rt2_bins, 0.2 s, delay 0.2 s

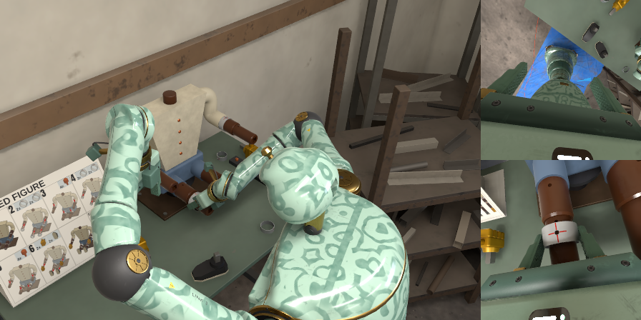R 511 -365 114, 64 -21 -74, -34 -94 -2, 57. L 403 83 512, 0 0 -100, 0 -100 0, 110. Base. Camera -102 740 1268, 31 -73 -61, -91 -41 2

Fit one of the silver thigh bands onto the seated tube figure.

0 132 127 128 128 128 128 146 128 128 128 128 128 128 0 128 128 128
